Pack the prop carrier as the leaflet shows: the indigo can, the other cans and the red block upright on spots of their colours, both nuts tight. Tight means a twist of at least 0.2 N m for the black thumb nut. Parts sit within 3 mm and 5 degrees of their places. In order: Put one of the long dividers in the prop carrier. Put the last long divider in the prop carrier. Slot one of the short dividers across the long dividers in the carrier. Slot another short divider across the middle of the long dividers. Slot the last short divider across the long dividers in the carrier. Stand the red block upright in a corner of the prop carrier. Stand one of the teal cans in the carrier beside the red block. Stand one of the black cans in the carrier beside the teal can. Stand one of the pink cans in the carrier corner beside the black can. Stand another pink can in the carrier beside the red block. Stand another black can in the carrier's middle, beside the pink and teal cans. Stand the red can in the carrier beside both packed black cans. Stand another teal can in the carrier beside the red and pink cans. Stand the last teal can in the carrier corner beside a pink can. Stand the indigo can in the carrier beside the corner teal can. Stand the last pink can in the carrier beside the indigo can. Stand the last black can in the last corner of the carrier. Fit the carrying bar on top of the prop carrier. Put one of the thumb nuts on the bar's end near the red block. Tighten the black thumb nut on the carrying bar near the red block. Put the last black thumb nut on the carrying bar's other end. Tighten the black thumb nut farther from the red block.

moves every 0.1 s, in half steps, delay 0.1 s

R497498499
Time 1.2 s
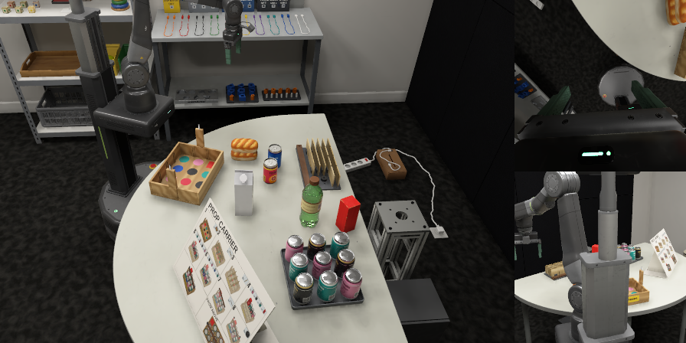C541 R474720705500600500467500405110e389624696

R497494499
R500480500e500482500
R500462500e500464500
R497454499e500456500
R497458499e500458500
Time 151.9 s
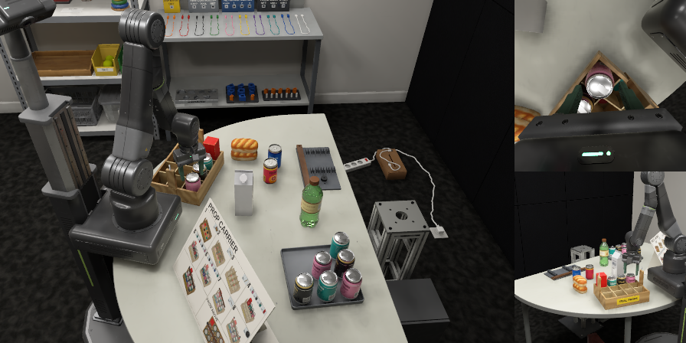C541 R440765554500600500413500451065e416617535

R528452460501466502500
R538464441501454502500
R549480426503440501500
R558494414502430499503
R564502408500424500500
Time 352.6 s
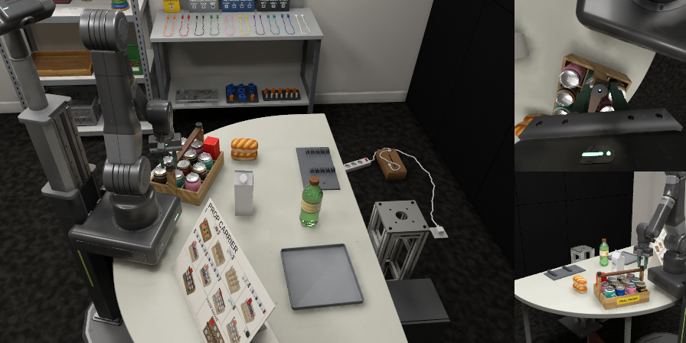C541 R421753551500600500401500484035e402611516

R502500499501484502500
R502498499500448500500
R499498498500412500500
R499500498500396500500
R502500499500392500500
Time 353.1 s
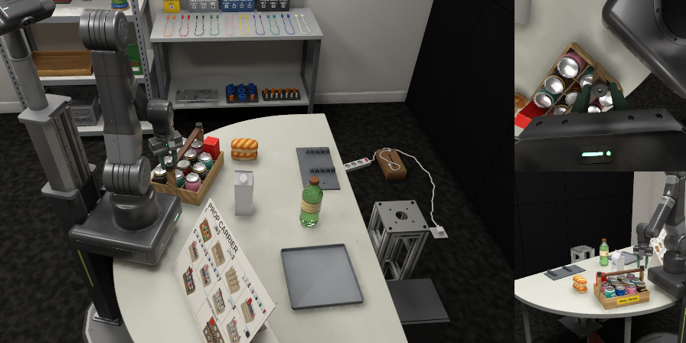C541 R421753551500600500434500425035e402611516

R502500499500392500500
R499500498500394500500
R499500498500392500500
R502498499500392500500
R502498499500392500500
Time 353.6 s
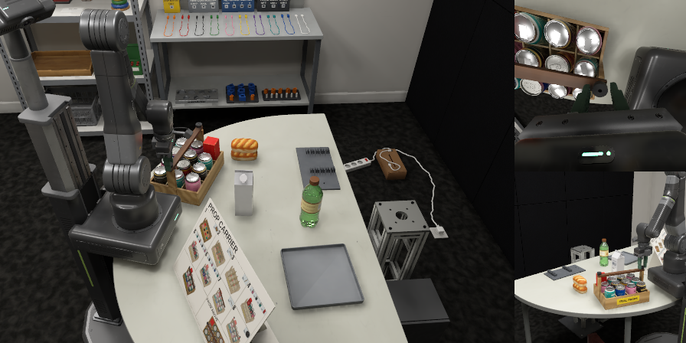C541 R421753551500600500519500402035e402611516

R501500497500392500500
R499500498500394500500
R499500498500394500500
R502500499500392500500
R502500499500392500500
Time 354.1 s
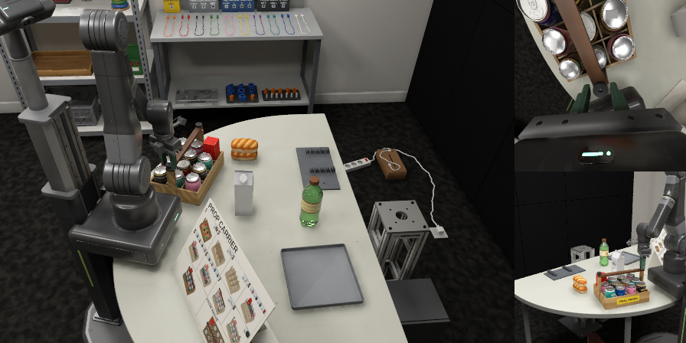C541 R421753551500600500594500465035e402611516

R502498499500392500500
R499498498500392500500
R499500498500394500500
R501500497500394500500
R502500499500392500500
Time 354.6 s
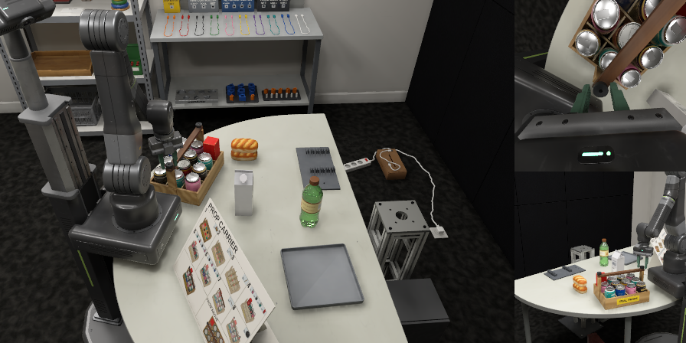C541 R421753551500600500573500568035e402611516

R502500499500392500500
R499500498500392500500
R499498498500392500500
R502498499502392499500
R502500499502394499500
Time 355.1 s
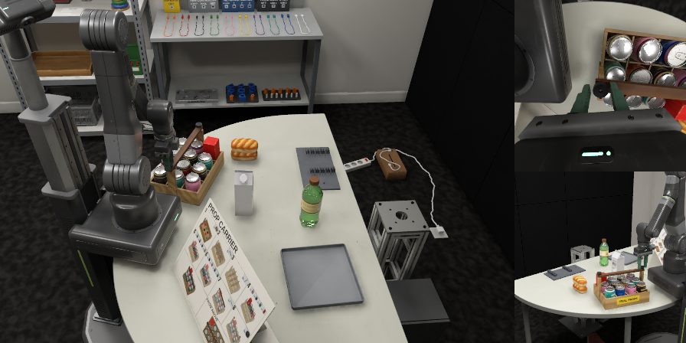C541 R421753551500600500490500599035e402611515

R501500497500394500500
R499500498500392500500
R500500500500392500500
R502498499500400500482
R502498499500432500500
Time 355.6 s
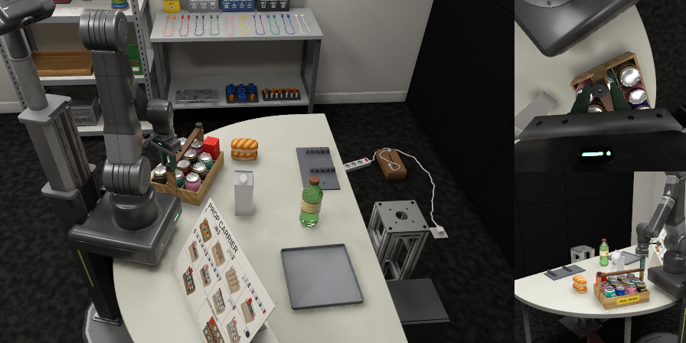C541 R421753551500600500408500540033e402611516

R501500497500466500500
R499500498500488500500
hold
R499500498500500500500
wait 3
R499500498500546500500
